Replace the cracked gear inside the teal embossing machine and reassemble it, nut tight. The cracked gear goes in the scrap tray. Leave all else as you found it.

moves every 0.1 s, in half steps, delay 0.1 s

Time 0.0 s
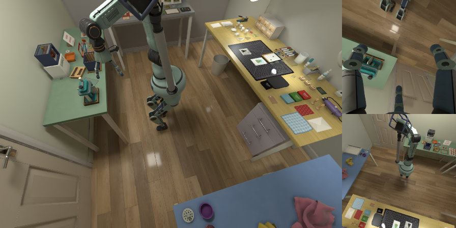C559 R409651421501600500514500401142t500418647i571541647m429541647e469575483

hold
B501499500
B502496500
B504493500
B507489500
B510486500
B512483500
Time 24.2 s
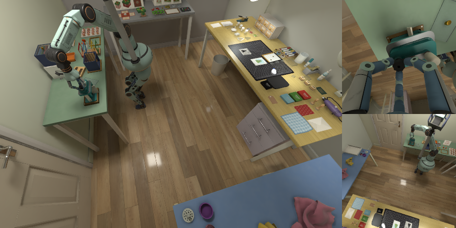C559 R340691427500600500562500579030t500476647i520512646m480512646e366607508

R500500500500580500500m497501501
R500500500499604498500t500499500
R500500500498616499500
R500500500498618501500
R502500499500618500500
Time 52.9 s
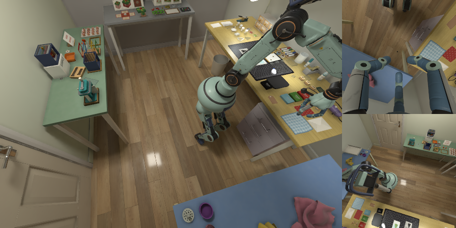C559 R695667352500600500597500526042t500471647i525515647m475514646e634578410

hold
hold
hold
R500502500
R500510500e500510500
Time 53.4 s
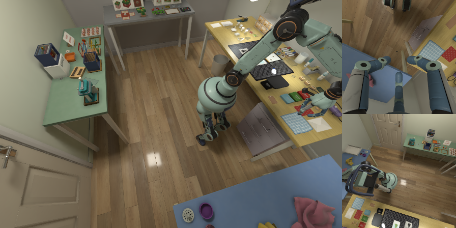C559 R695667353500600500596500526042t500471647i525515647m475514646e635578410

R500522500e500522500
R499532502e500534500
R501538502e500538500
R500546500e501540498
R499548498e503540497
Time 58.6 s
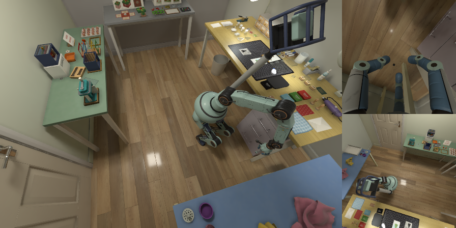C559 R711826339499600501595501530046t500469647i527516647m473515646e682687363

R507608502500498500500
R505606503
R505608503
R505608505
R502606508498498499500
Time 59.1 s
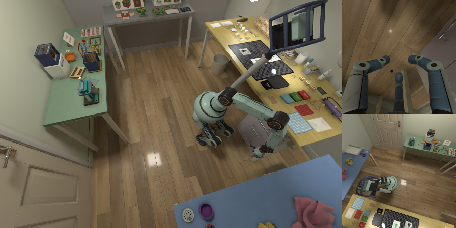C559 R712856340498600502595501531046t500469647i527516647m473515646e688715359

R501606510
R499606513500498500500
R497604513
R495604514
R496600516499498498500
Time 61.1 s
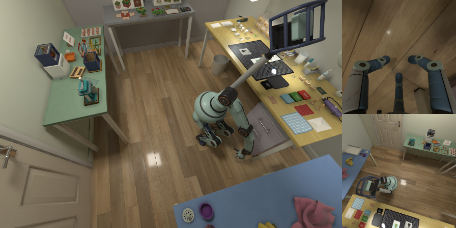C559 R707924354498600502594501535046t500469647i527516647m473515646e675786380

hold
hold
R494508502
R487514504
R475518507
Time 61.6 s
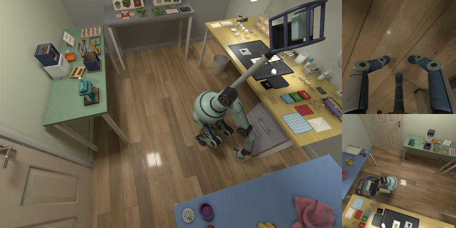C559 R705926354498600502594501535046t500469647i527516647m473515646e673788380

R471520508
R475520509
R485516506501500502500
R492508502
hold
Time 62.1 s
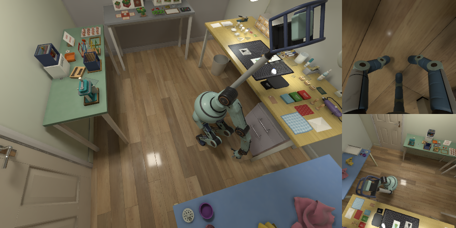C559 R700930356497600502594502535046t500469647i527516647m473515646e670791382

hold
hold
B502500500
B509500500
B519501500
B530501500
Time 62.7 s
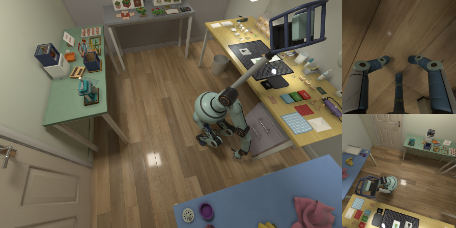C559 R702930353497600502594502535046t500469647i527516647m473515646e672791379

B539500500
B546500500
B553501500
B559501499
B564501499
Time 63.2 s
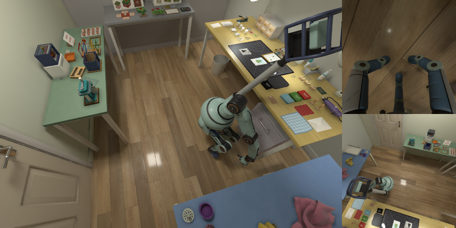C559 R718930331497600502594502535046t500469647i527516647m473515646e688791357

B565501500
B567501500
B567501499
B564500499
B561500500
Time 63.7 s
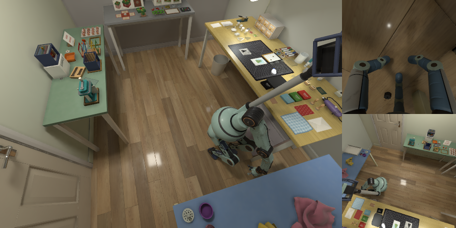C559 R739930302497600502594502535046t500469647i527516647m473515646e709791328

B557501500
B551501500
B544501499
B536500499
B526500500
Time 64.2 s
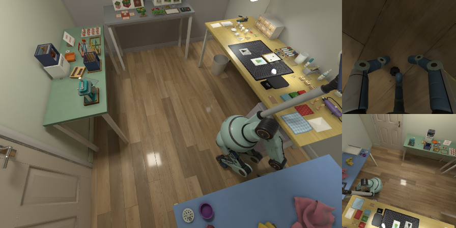C559 R755930280497600502594502535046t500469647i527516647m473515646e725791306

B516500500
B507500500
hold
hold
hold
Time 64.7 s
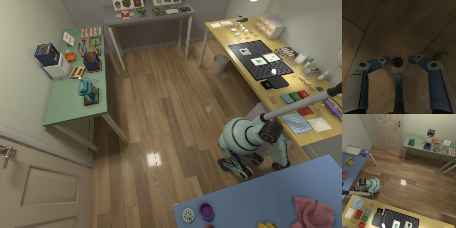C559 R757930277497600502594502535046t500469647i527516647m473515646e727791303

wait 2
B502500500
B504501500
B506502500
B507502500
B506501500
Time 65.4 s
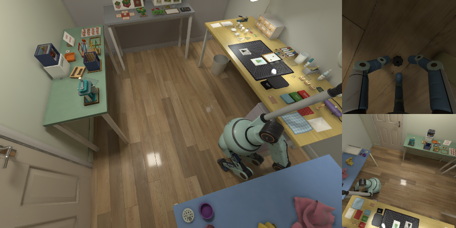C559 R759930276497600502594502535046t500469647i527516647m473515646e729791301

hold
hold
hold
hold
hold
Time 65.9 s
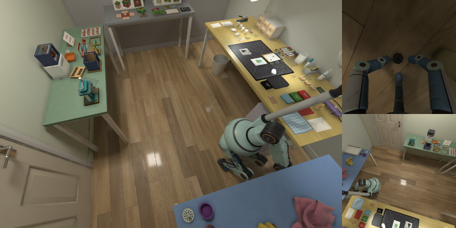C559 R760930275497600502594502535046t500469647i527516647m473515646e730791301

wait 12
Rt500502500i499499500m501500500
R496504501t500503499i497498499m503498499
R492506502501500498500t500507497i491495497m508495497
R490506503t500503499i497498499m503498499
R492508502499500498500t500506499i493496498m507496498
R496510501496500495500t500499501i499500501m500500501
R497512503496500493500t500497502i503502502m497502502
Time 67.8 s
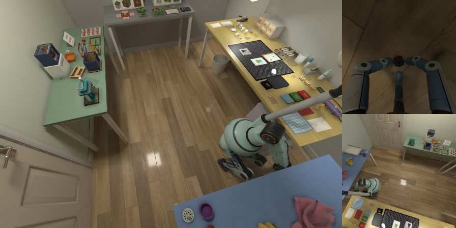C559 R758932275499600502594500535031t500476645i520511645m480511644e728792301

R499512502493500491500t500496501
R499512502491500490500
R500510500491500490500t500499500
R498508501493500491500
R499506502494500493500
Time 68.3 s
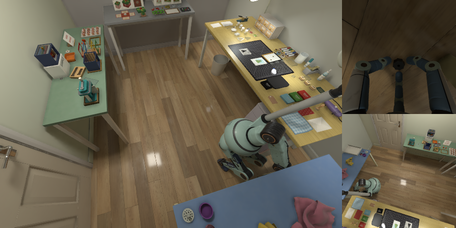C559 R758935275507600495594495535039t500472646i524514647m476514647e728792300

R500504500
R500502500498500499500
R498502501
hold
Ri501500500
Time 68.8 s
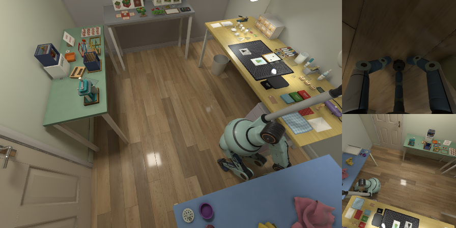C559 R758936275510599493593493535039t500472646i524514646m476514647e728792300

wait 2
R500500500t500510500i496497500m504498500
R500500500502500501500
Rt500505500m504497500
Rt500503500i496497500m504497500
Ri496498500m504497500
Ri499499499m502499499
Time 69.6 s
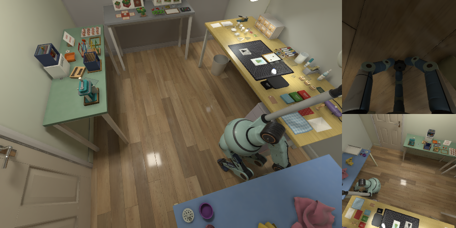C559 R758936275509599494594494535026t500481647i519511647m481511647e728792300

Rt500504498i495497497m506497497
Rt500507497i492496496m508496496
Rt500506497
hold
Ri493496497
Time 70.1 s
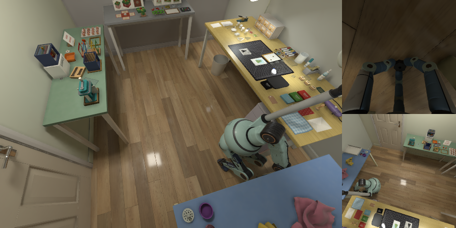C559 R758936275509599494594494535022t500483646i518510646m483510646e728792300

hold
hold
hold
R500496500501500504500
R502494499504500505500
R501494498505500505500
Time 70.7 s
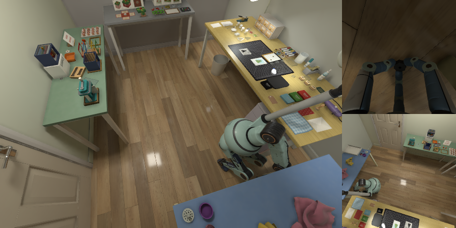C559 R758935275507600495594495535022t500483646i518510646m483510646e728792300

R501492498506500507500
R502490499506500507500
R502492499505500505500
R500494500503500503500
R500498500
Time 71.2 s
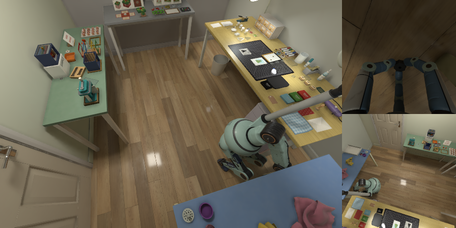C559 R758933275502600500594498534022t500483646i518510646m483510646e729791300

R500500500502500501500
hold
R500500500500500500500
hold
hold
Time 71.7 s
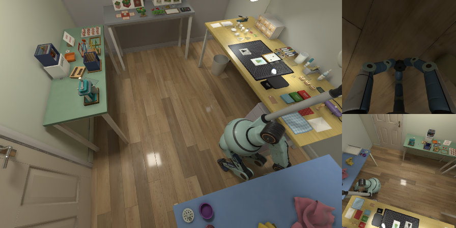C559 R758933275502600500594498534022t500483646i518510646m483510646e728792300

hold
B495500500
B486499500
B476498500
B467498500
B458498500
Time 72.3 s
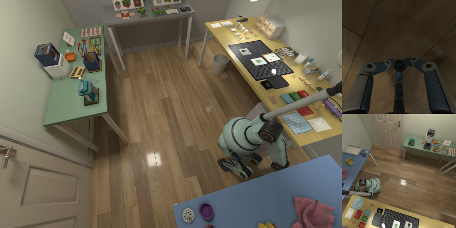C559 R753933281502600501594498534022t500483646i518510646m483510646e722792307

B451497500
B444497500
B439496500
B437496499
B434496499
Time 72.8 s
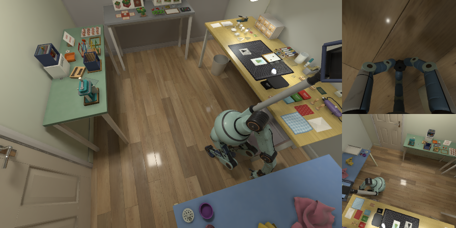C559 R735933304502600500594498534022t500483646i518510646m483510646e703792332

B433496500
B433496500
B435496500
B438496500
B443497500
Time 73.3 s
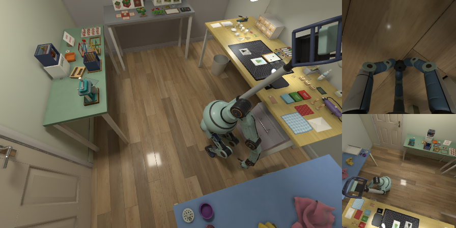C559 R711933333502600500594498534022t500483646i518510646m483510646e680792360

Ri493495497m507498497 B449497500
B456497500
B464498500
B473499500
B482499500
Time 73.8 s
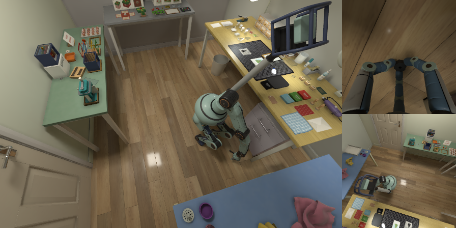C559 R696933352502600500594498534022t500483646i518510646m483510646e666792378

B491499500
hold
hold
hold
hold
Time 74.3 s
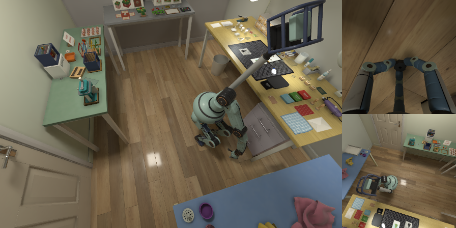C559 R694933355502600500594498534022t500483646i518510646m483510646e664792380

Ri492496497m506496498
R500494500e500494500
R500482500e499484502
R500474500e495478505
R500478500e495482505
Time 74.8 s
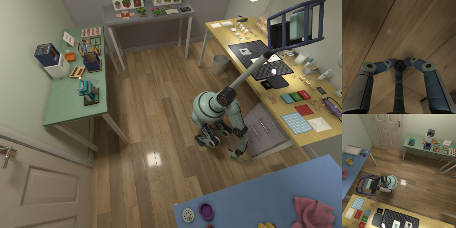C559 R694930355502600500594498534022t500483646i518510646m483510646e664788380

Re497492503
hold
hold
hold
hold
R500510500e503508497
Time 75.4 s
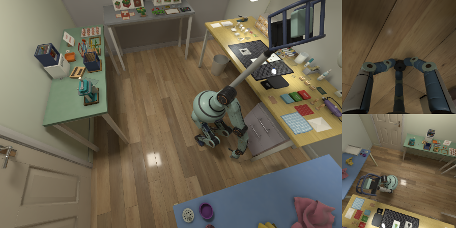C559 R694928355502600500594498534022t500483646i518510646m483510646e664788380

R500522500e505518495
R500526500e506522492
R502516499e505512495
hold
R500500500
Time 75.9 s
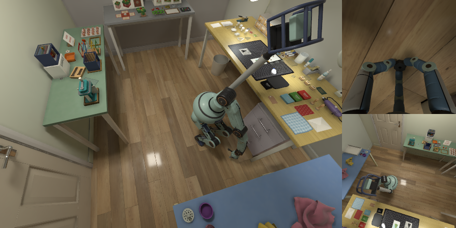C559 R694933355502600500594498534022t500483646i518510646m483510646e665791379

hold
hold
R498500501
R490502509501500502500
R481502516501500504500
R479502520503500503500
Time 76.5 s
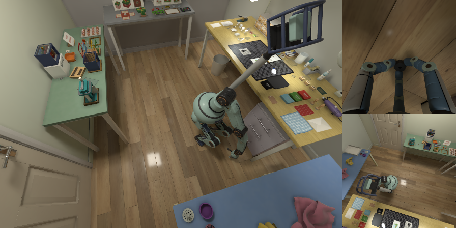C559 R692933357500600501594499534022t500483646i518510646m483510646e666790378

R479502520503500503500
R487504512501500502500
R497508503498500499500
R500510500496500495500
R500508500496500495500
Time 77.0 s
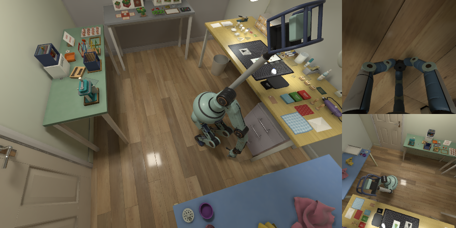C559 R689935359501600500594499534022t500483646i518510646m483510646e666790378

R499506502497500497500
R499504502498500499500
R500504500
R500502500
hold
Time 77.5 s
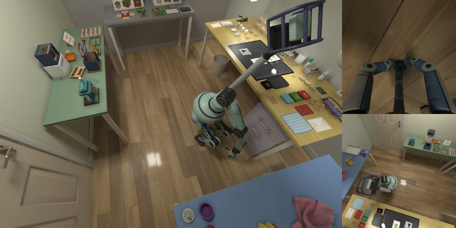C559 R689936360502600499594498534022t500483646i518510646m483510646e665791379

hold
Rt500504499i494497498m505497498
R500502500501500502500t500501499i498499499m502499499
Rt500499500i501501500m499501500
Rt500497500i503502500m497502500
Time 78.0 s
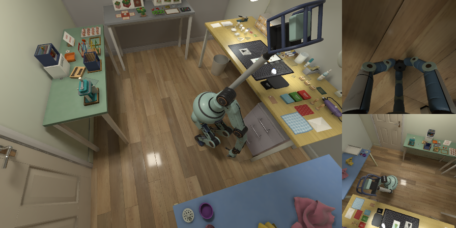C559 R689936360502600499594499534024t500482646i519510646m483510646e665791379

Rt500495500i504502500m496503500
Rt500493500i505503500m495503500
Ri502501500
Ri501501500
hold
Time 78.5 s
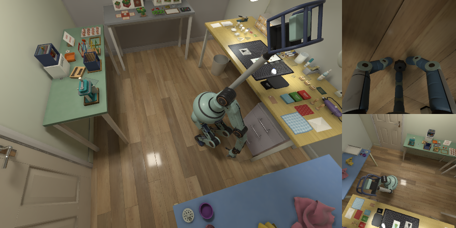C559 R689936360502600499594499534037t500474646i523513646m477513646e665791379

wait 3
R499500498
hold
hold
R502500499
hold
hold
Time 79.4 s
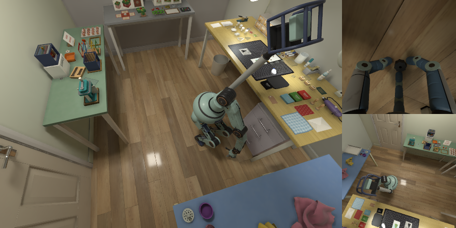C559 R689936359502600499594499534037t500474646i523513646m477513646e665791380

R501500502t500504500i497498500m503498500
R503500503
Rt500504500i496498500m503498500
Rt500504500i496498500m503498500
Rt500504500m503498500
Ri497498500m503498500
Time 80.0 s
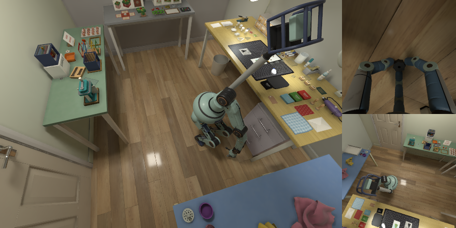C559 R689936360502600499594499534027t500480646i519511646m481511646e665791380

Rt500499500i500499500m500501500
Rt500502499i495497498m504498498
Rt500506497i491495495m508496496
Rt500507497m508495496
Ri492495496m507496497
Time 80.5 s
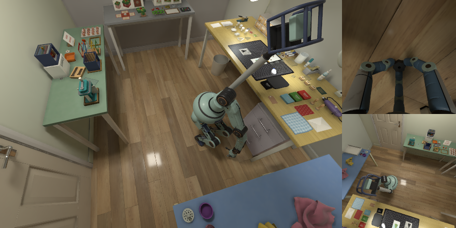C559 R689936360502600499594499534023t500481646i517510646m483510645e665791380

hold
R500500500501500502500t500504499i496497499m504498499
R500496500
R502492499502500501500i495497498
R502488499
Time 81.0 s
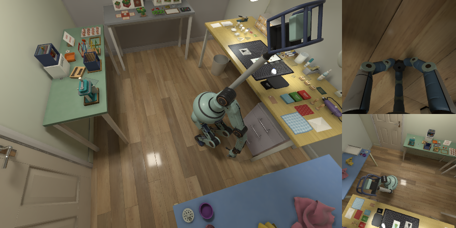C559 R689935360501600499594499534023t500481646i517510646m483510646e666791379

R500486500
R500486500
R500488500
R498494501501500502500
R500496500
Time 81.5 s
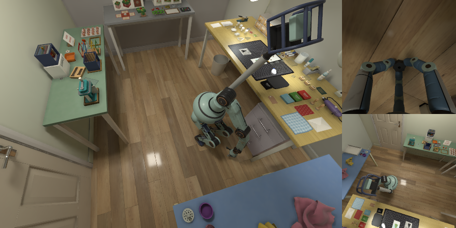C559 R689932360500600500594500534023t500481646i517510646m483510646e669786376

Ri495496498m505498498
R500500500
hold
hold
R503494497
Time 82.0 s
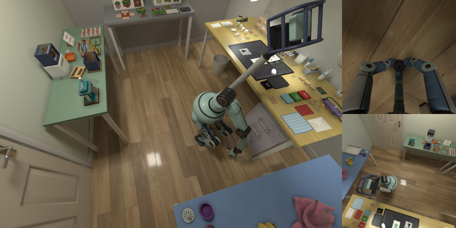C559 R689932360500600500594500534023t500481646i517510646m483510646e669786376

R506488492
R509480487500498500500
R512472482500496500500
R511466480500494500500
R513462480500494500500
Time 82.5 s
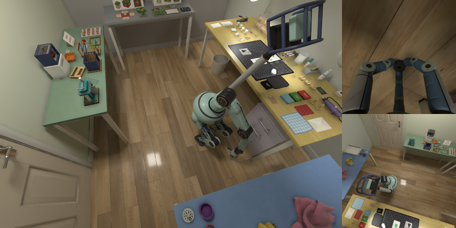C559 R691927357500600500593500536023t500481646i517510646m483510646e672779371

R516454477500494500500
R516446475500492500500
R516440475500490500500
R517432472501490502500
R519420470501488502500
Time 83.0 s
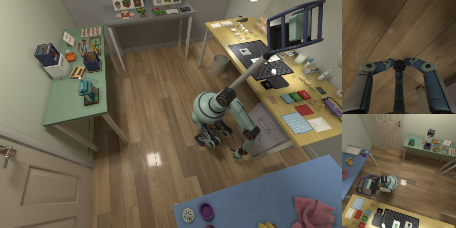C559 R696912350500600500590500543023t500481646i517510646m483510646e678763364

R518410468500486500500i494496497m506498498
R516402469500486500500t500505497i493495496m507497497
R517398470501486502500t500506497i492494496
R515396473501486502500i492495496
R512396476502486501500
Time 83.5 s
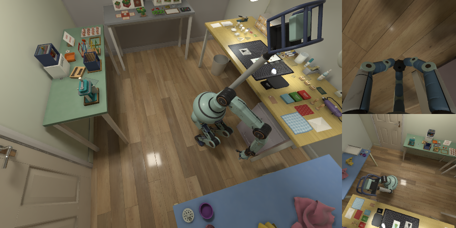C559 R700886341500600499584500555022t500481646i517510646m484510646e682736356

R511396478502486501500
R509394481500486500500
R510392483500486500500
R508394485501486502500
R507394488501486502500
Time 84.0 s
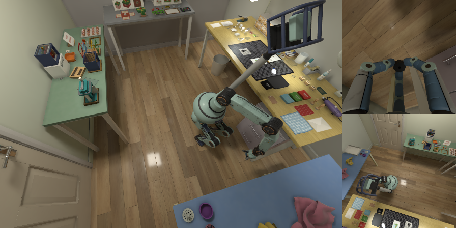C559 R703857336500600500576500565022t500481646i517510646m484510646e681709355

R508392490500484500500
R506392492502484501500
R505392495502486501500
R503392497500486500500
R504392499500486500500
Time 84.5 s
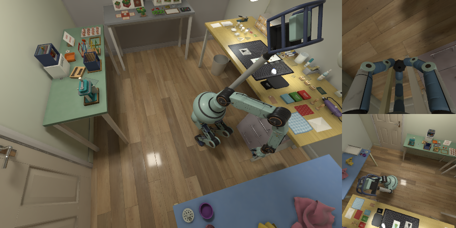C559 R705827333500600500566500575022t500481646i517510646m484510646e675683361

R503394503501486502500
R504392505501486502500
R504392507501486502500
R503394512501486502500
R502394514502486499500
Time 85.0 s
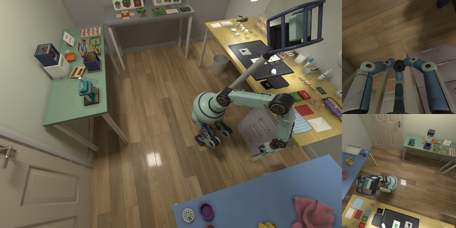C559 R706797335500600499555501584022t500481646i517510646m484510646e667662371

R502394516502486499500
R503396520501486502500
R503394524501484502500
R502398531500486500500
R503400532500486500500
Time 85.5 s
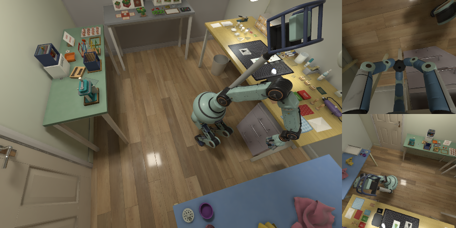C559 R707768340500600500543500590022t500481646i517510646m484510646e655646384

R504398538502486501500m507496497
R506402544502486501500
R506408550500488500500
R507408556500490500500
R507416562502490501500
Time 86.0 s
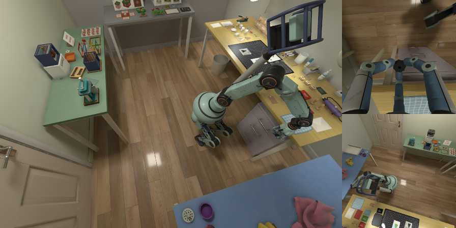C559 R708741352500600499531501595022t500481646i517510646m484510646e643636397

R509426564502492501500
R510438559502492499500
R509450556502494499500
R507466548502496499500
R506478538500496500500
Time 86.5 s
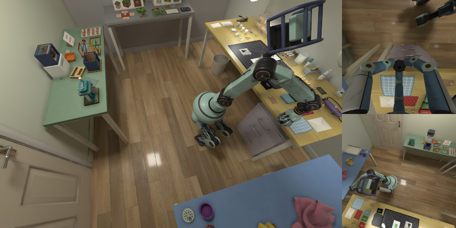C559 R711723369500600500524500597022t500481646i517510646m484510646e635632404

R505484526t500504499i493496497m505497498
R504490515t500503499i494497498m504498498
R502498508502500501500
R501500502
hold
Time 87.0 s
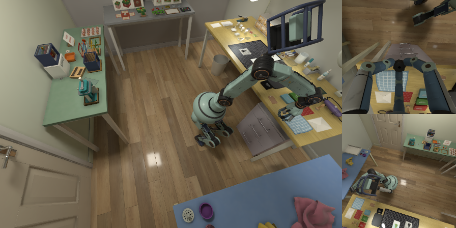C559 R712720374500600500523500597023t500481646i517510646m483510646e634632404

hold
hold
R500496500
R500486500e499486502
R499474502e499474504
R499464502e500464506
